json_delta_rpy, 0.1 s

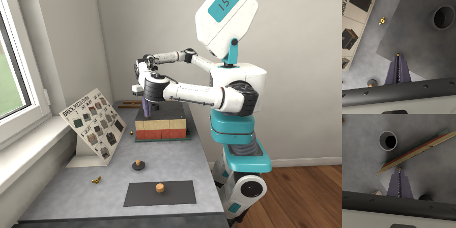R 517 -265 152, 0 0 -100, -89 45 0, 3. L 474 8 152, 0 0 -100, -68 -74 0, 3. Base. Camera 211 901 521, 14 -92 -37, -99 -14 -3

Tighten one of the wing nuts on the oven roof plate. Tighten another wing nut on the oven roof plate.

{"right": {"position": {"x": 0.3, "y": 0.4, "z": -0.1}, "rotation": {"roll": 0.0, "pitch": 0.0, "yaw": -0.2}, "grip": 0.34}, "left": {"grip": 0.34}}
